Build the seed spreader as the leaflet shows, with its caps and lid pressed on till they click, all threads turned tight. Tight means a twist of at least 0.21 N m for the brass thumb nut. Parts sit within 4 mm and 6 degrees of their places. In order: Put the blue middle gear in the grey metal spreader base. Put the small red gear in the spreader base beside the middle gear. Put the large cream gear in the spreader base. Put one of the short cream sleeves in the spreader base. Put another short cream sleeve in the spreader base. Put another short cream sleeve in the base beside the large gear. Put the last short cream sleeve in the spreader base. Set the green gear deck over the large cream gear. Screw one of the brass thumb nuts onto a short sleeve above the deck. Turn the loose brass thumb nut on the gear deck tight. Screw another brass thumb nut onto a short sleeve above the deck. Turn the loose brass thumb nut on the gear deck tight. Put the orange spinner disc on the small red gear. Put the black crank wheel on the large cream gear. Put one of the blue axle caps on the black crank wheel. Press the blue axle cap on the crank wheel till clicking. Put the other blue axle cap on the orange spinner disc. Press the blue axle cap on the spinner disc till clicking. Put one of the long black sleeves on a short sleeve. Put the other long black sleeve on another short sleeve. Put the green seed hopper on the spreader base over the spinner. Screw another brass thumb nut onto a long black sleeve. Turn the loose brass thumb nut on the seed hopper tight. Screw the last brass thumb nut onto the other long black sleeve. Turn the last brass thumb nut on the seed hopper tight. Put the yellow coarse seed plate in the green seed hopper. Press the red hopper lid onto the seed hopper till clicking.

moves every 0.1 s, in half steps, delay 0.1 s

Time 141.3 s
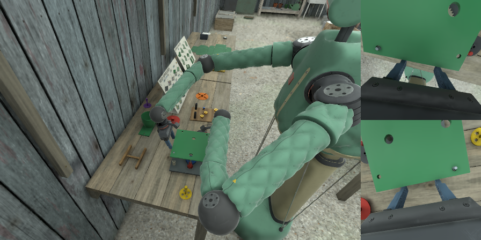C541 R495712437534594493482499402070e550634542 L554711431494600501518500598070e536639309

R510506498 L496504505
hold
hold
hold
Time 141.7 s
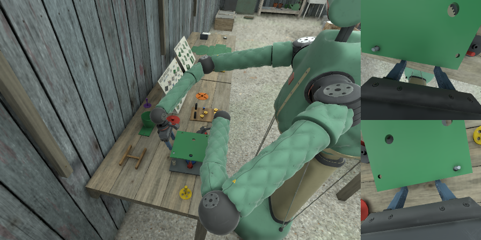C541 R495714437534594493483499402070e550636542 L554712431494600501518501598070e536640309

R509496500501502498500 L496496505
R510492498504502495500 L496490505506502501500
R512488499509504495500 L498484504511502501500
hold
R511494496504502497500
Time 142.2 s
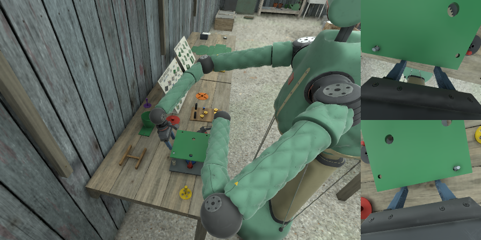C541 R496712438535594497482503402070e550634540 L554711431495600505518496598070e537640307

hold
hold
R510504498 L496500505
R510506498 L496504503
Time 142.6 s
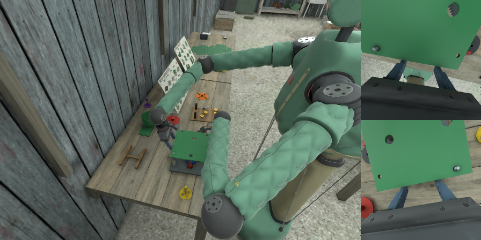C541 R496712438535593498483504402070e549634539 L554711431495600505518496598070e537640306

R510506498 L496504503
R510504498 L496502503
R510502498
hold
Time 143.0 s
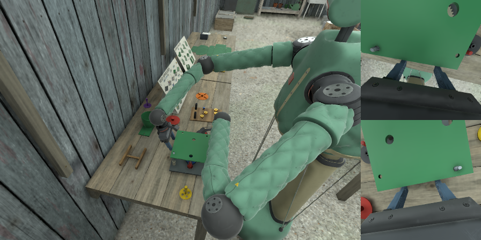C541 R496714438535593498483505402070e549635539 L555713431495600505518496598070e538640306

L496496505
Le496490500
hold
hold
R510500498 L496498503
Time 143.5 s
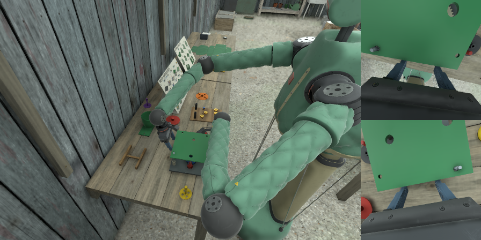C541 R496714438535594498483505402070e549635539 L554713431495600505518496598070e537639306

R509508495 L496506503
R509518495 L496516503
R511530496 L496528503
R510534498 L495534502
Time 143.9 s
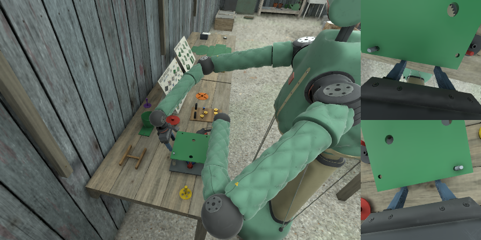C541 R496716437536593498483505402070e549636538 L555715431495600505518496598071e538641307

R508532497e502522481 L495530502501502503500
R508526497e502516483 L496524505
R510520498 L496518505
R510520498 L496518503
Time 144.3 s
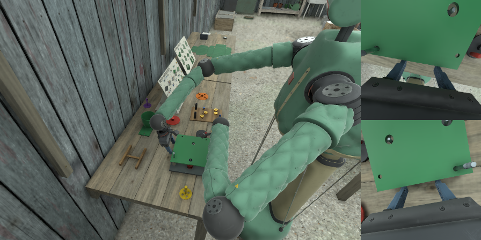C541 R496723437536593498483504402070e550639537 L554722431495600506518495598071e539644307

R508520497 L496516503
R508518497 L496516505
R508516497 L496514505
R510512498 L496512503
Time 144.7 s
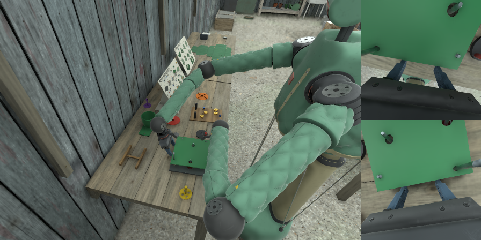C541 R496728437536593498482505402070e551641536 L554726431495600506518495598070e540646307

R511506496 L496506503
hold
R508498497
hold
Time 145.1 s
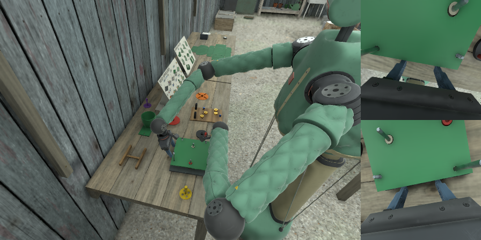C541 R496730437535593498483505402070e551643535 L555728431495600506518495598070e540647307

hold
R504498497 L501496503
R498498499 L505496503e495494502
R493498501 L511498501
R489494504 L514494498
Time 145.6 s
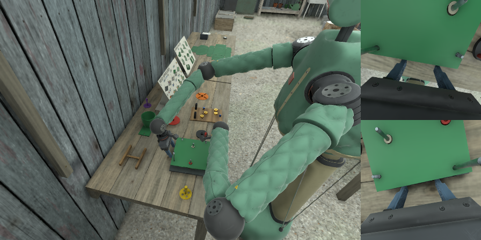C541 R495730437536593498482505402070e551643535 L555728431494600506518495598070e540647307

R494480504 L512482499
R500464504500500500470 L507464499500500500466
R510448511499500502500e496476513 L500444496
R517438524e498470528 L494428488
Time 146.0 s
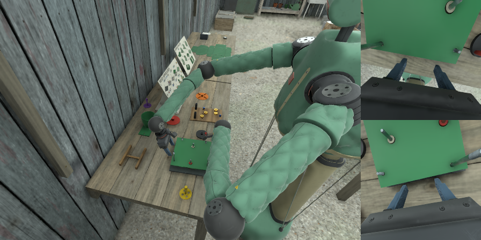C541 R494725438536593498482505402066e550641535 L556723431494600506518495598070e540646307

R531444550500500504500e512472559 L484414477498500499500
R548460572501500507500e526480581 L473408463
R554472586500500509500e536484592 L462416446496498498500
R559482590500498509500e544490594 L451432432
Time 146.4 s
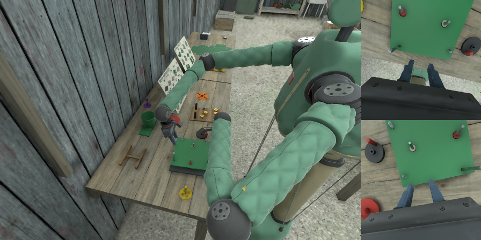C541 R501715449532595498482504402040e553634549 L552705424494600505518496598036e540635300

R561490591500498509500e546492589 L442462421497500496500
R562496594500498509500e553490589 L434484411
R560498593500498509500e556490587 L435500409497498496500
R561498596502500510500e561490585 L433506408
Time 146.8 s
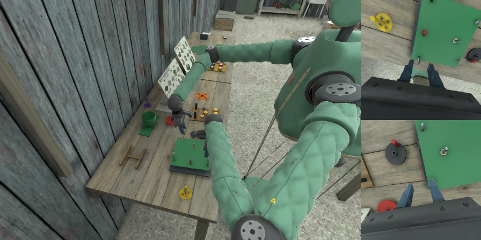C541 R513714469525597498483502402040e564631571 L539699407497600504518497598036e551622283

R561498596502500510500e565490582 L432510410496498498500
R561498596500498509500e570490580 L433512413496498498500
R561500596500498509500e574490577 L439514420496498498500
R560500593500500509500e576488572 L447512426
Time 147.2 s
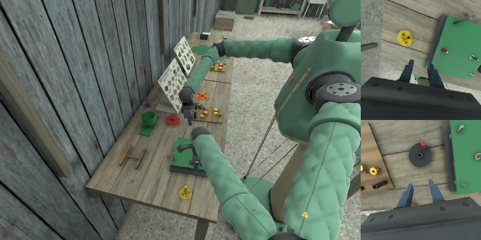C541 R526714489517598499483502401040e580628591 L524701388499600502516498599036e563616272

R561498596500500509500 L455510436498498499500
R562498594500498509500 L466506450
R560500593502498510500 L478504467498500499500
R560502593502500510500 L485502480
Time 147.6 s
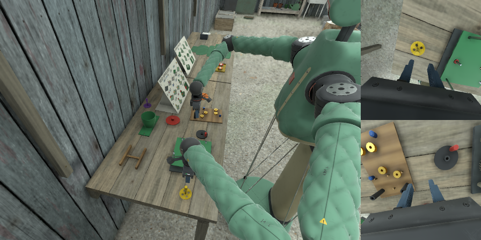C541 R538714508510599499484501401040e599624608 L515704375500600501515499599036e570613267

R560510593500500509500e594484554 L491500491
R557520589500498509500
R551526580500498509500
R544530565501500507500
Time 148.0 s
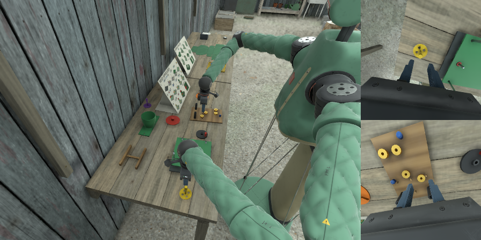C541 R550717527503600500485500401040e620621620 L513704373500600501515499599036e571613266

R531532546500500504500
R519534529
R508526515
R505518504
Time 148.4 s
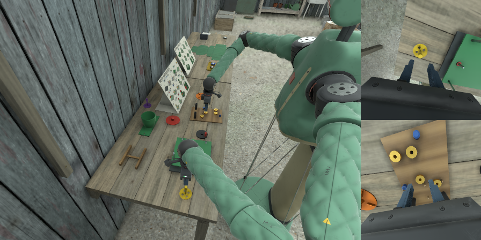C541 R556725536500600500485500401040e632622624 L513704373500600501515499599036e571613266

hold
R503500499
hold
hold
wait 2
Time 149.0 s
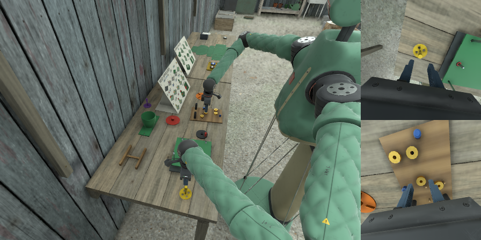C541 R556726536500600500485500401040e633623624 L513704373500600501515499599036e571613266

R500500500
L503498499
hold
hold
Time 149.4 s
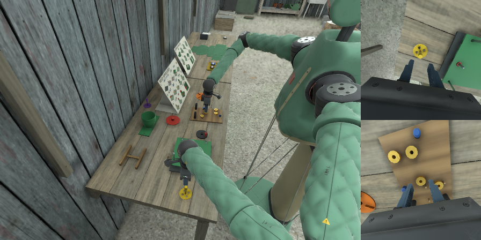C541 R556727536500600500485500401040e632623624 L513705373500600501515499599036e571613266

hold
R504506500
R504518500
R503526499
R502526501
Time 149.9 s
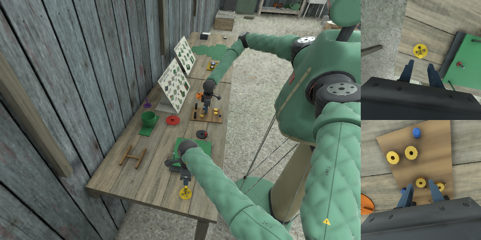C541 R556729536500600500485500401040e632624624 L513705373500600501515499599036e571613266

R502522501
R503514499
R503506499
hold
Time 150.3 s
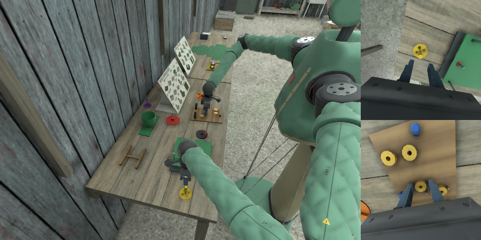C541 R556734536501600500485500401040e631626623 L513705373500600501515499599036e571613266

hold
R502498501502500501460
hold
hold
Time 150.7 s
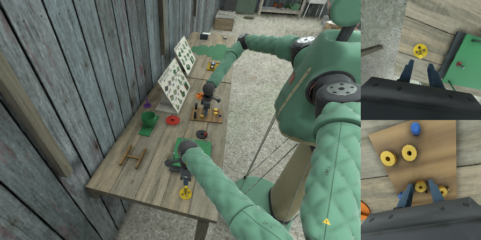C541 R556734536500600500485500401040e631626623 L513705373500600501515499599036e571613266

hold
hold
hold
R502494501
R502480501e493488501
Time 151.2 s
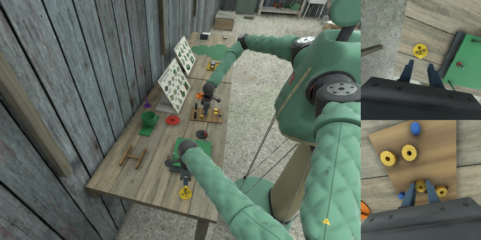C541 R556734536500600501485501401026e631626623 L513705373500600501515499599036e571613266

R500466496499498502500
R490454480499492502500
R479450461500486500500
R462456435500478500500
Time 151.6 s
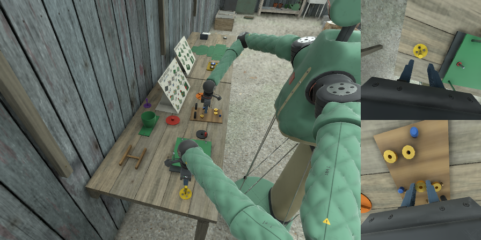C541 R554727533499600500488500401026e630624623 L513704373500600501515499599036e571613266

R451472417501472498500
R446478403500468500500e388508446
R445478403500468500500
R446476403500468500500
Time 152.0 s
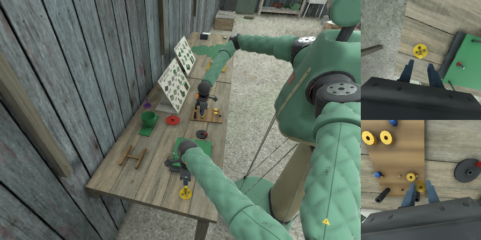C541 R544721515500600500509500400026e613624616 L513705373500600501515499599036e571613266

R449476407498470499500
R447476408497468501500
R448478409499468502500e408496429
R447478408499468502500
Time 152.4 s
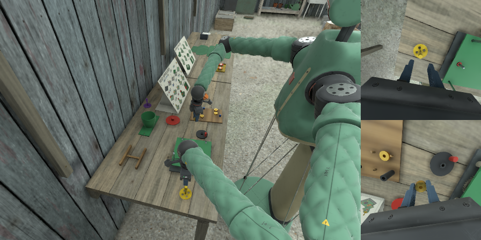C541 R532716495500600500532500405026e592625603 L513705373500600501515499599036e571613266

R446478405499468502500
R446478405500468500500
R447476406500470500500
R452478415499472502500
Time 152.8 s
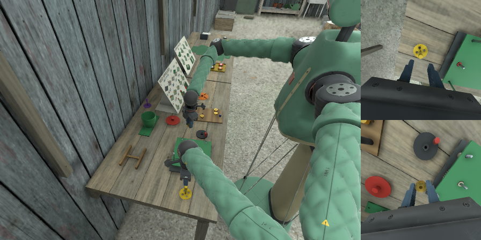C541 R520712475501600500553500415026e574624587 L513705373500600501515499599036e571613266

R459482427499474502500
R469490445499480502500
R476498457499486502500e465502448
R487508476500492500500
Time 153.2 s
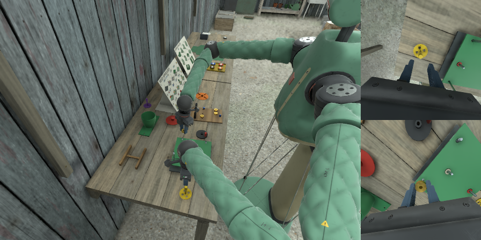C541 R511710460500600500567500426026e563623573 L513705373500600501515499599036e571612266

R497510492
R502508501
hold
R504498502
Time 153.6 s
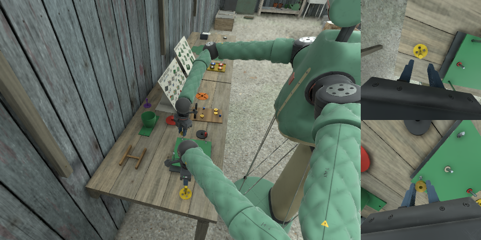C541 R510712458500600500569500428026e561623569 L513705373500600501515499599036e571613266

hold
hold
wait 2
R501496503
hold
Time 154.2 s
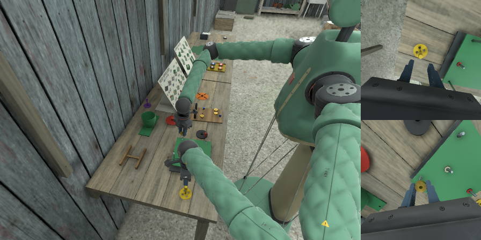C541 R510712458500600500569500428026e561624569 L513705373500600501515499599036e571613266

hold
hold
R504510502
R504522500
R504528500
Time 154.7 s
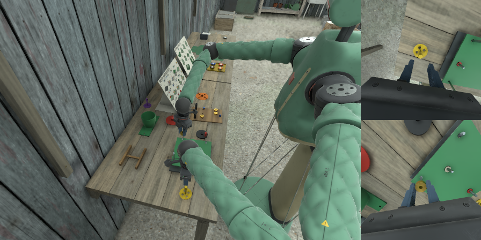C541 R510713458500600500569500427026e561624569 L513705373500600501515499599036e571613266

R504524502
R504520502
R504514502
R502510501
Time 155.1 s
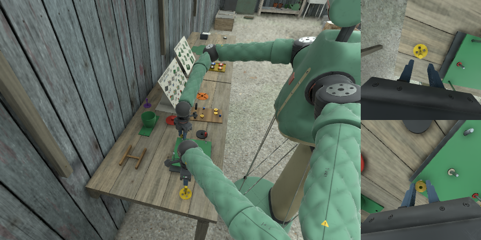C541 R510719458500600500569500427026e561627568 L513705373500600501515499599036e571613266

R502508501
R502508501
R502508501
R502508501
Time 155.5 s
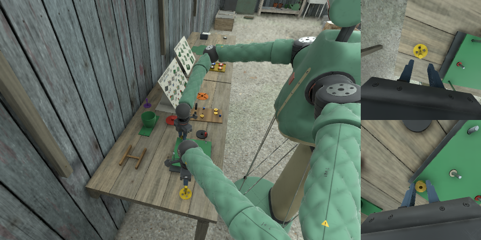C541 R510722458500600500569500427026e561629567 L513705373500600501515499599036e571613266

R504508502
hold
hold
R504502502500546500500
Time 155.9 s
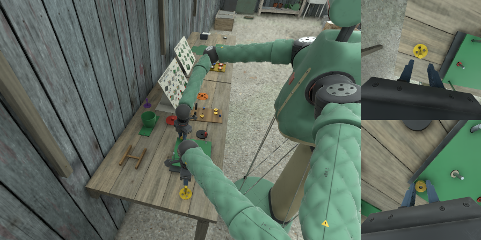C541 R510723458500600500569500427026e561630567 L513705373500600501515499599036e571613266

R504502502500594500500e507534495
R504502502500616500500
R504502502500618500500
R504502502499620502500
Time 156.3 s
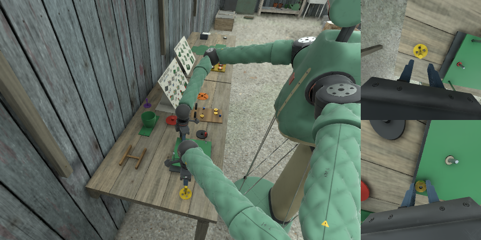C541 R510723458500600500522500403026e563634568 L513705373500600501515499599036e571613266

R504502502500618500500e512542493
R504502502500618500500
R504502502500620500500
R504502502500618500500
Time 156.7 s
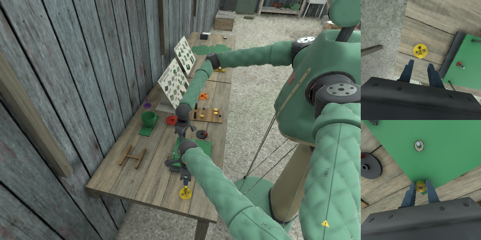C541 R510723458500600500440500420026e567643568 L513705373500600501515499599036e571613266

R504502502500620500500
R504502502500620500500e517548488
R504502502500618500500
R504502502499618502500
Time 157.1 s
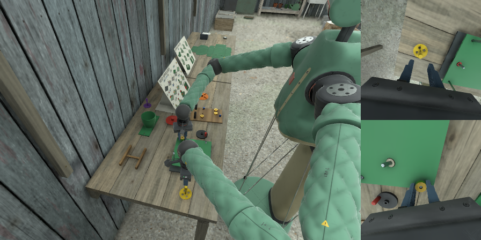C541 R510723458500600500400500493026e571652567 L513705373500600501515499599036e571613266

R504502502499620502500
R504502502500620500500e522552482
R504502502498616499500
R504502502498620499500
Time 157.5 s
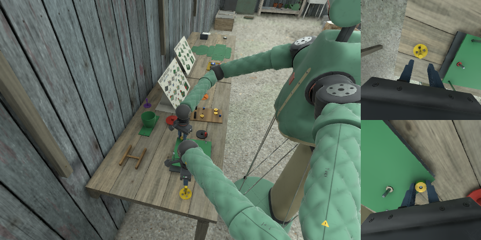C541 R510723458500600500429500571026e576663566 L513705373500600501515499599036e571613266

R504502502500618500500
R504502502500618500500e525554472
R504502502500618500500
R504502502500620500500
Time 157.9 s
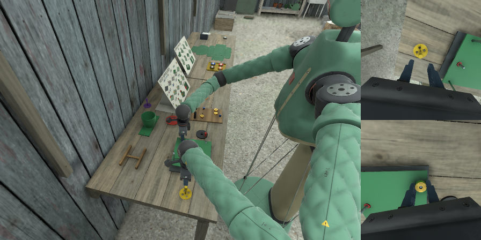C541 R510723458500600500507500600026e582674562 L513705373500600501515499599036e571613266

R504502502499620502500e530560461
R504502502499618502500
R504502502498618499500e531558455
R504502502497618501500
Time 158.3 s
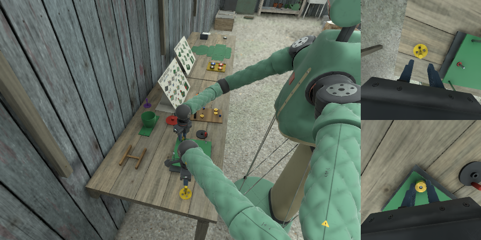C541 R510723458500600501581500559026e589686555 L513705373500600501515499599036e571613266

R504502502499610502500
R504502502500572500500
R504502502500528500500
hold
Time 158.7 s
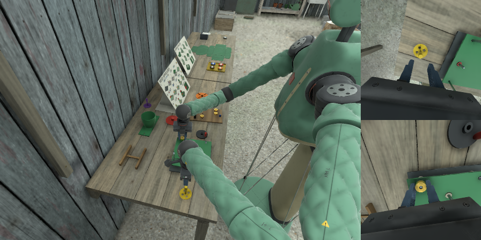C541 R510723458500600500600500491026e596697547 L513705373500600501515499599036e571613266

hold
R504502502500502500512
hold
hold
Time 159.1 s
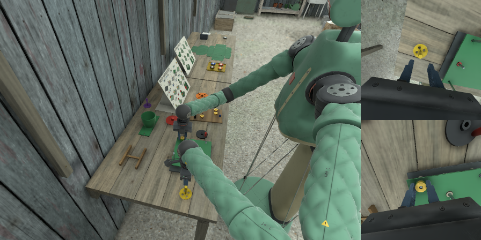C541 R510723458500600500599500489026e596697546 L513705373500600501515499599036e571613266

hold
R502496501500492500500
R503494499500452500500e475470519
R502492501500410500500
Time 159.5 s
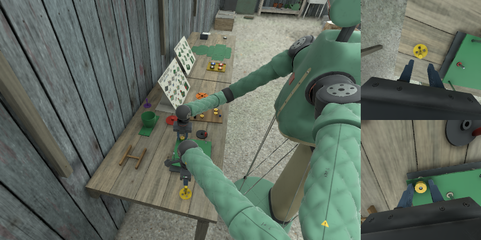C541 R510724458500600500600500491038e596697546 L513705373500600501515499599036e571613266

R501492503500390500500
R501496503498384499500e457438539
R502496501498386499500
R502496501500384500500
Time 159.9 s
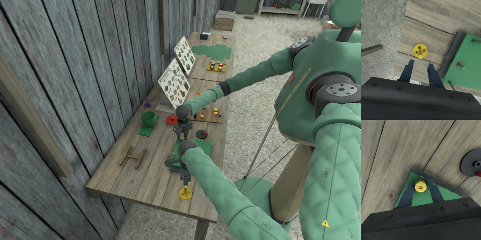C541 R510724458500600500580500560038e589686555 L513705373500600501515499599036e571613266

R504496500500386500500
R504496502498384499500e464442520
R501496503498388499500
R501496503500386500500
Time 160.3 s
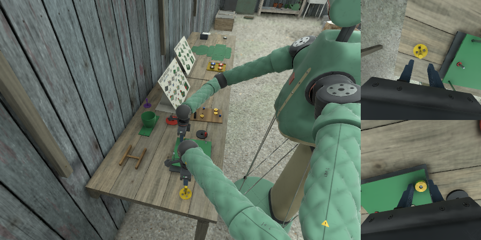C541 R510724458500600500508500600038e582674562 L513705373500600501515499599036e571613266

R502496501500384500500
R502496501500382500500e466446506
R502496501500384500500
R504496502500384500500
